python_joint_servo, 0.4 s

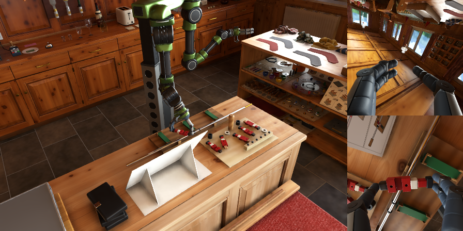R joints 59 -8 128 31 -91 126, 311 -504 970, 1 -12 -99, -100 -2 -1, 111, tips 0 -64 146, 12 64 147, -12 64 147. L joints 51 -10 136 2 -38 -77, 455 543 1243, 97 19 13, -16 96 -21, 31, tips 0 25 146, 12 -24 147, -12 -24 147. Torso joints 690. Base. Camera 858 -1621 1967, -38 72 -58, 90 43 -6
right.servo_j([1.023, -0.139, 2.226, 0.542, -1.590, 2.206])
right.gripper.move(0.111)
right.move_thumb(0.000, -0.064, 0.146)
right.move_index(0.012, 0.064, 0.147)
right.move_middle(-0.012, 0.064, 0.147)
left.servo_j([0.897, -0.174, 2.381, 0.035, -0.670, -1.349])
left.gripper.move(0.031)
left.move_thumb(0.000, 0.025, 0.146)
left.move_index(0.012, -0.024, 0.147)
left.move_middle(-0.012, -0.024, 0.147)
torso.move(0.690)
base.move(0.000, 0.000, 0.000)

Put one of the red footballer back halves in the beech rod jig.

right.servo_j([1.285, -0.252, 2.306, 0.481, -1.534, 2.428])
right.gripper.move(0.096)
right.move_thumb(0.000, -0.053, 0.148)
right.move_index(0.012, 0.055, 0.149)
right.move_middle(-0.012, 0.055, 0.149)
